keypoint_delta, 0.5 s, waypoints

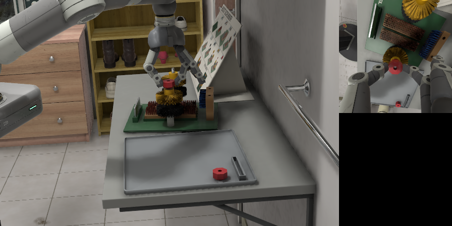R -31 523 1707, 0 100 0, 97 0 22, 31, tips 0 -29 176, 30 103 173, 0 26 178, -30 100 175. Camera 690, -2 35 94, 100 5 0

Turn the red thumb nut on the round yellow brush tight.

R499499500524501537478501466t500516495i500505497m500473490r500500500
